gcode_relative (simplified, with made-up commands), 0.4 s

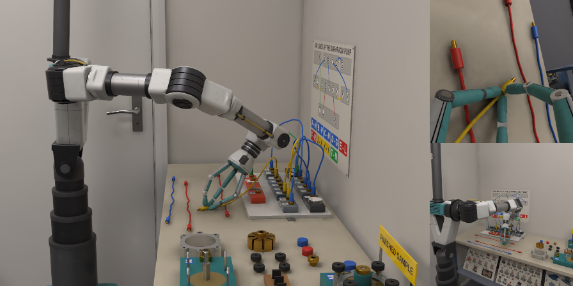R 470 -238 14, -62 -24 -75, -66 67 33, 7, tips 0 -8 199, 12 7 199, -7 5 200. Base. Camera 351 -1933 583, 8 97 -21, 100 -8 0

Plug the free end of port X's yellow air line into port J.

G91 G1 X0.0 Y0.0 Z0.0 A0.0 B0.0 C0.0 S7.9
M100 (thumb) 0.0 -5.5 -0.9
M100 (middle) 1.9 -6.5 -4.0
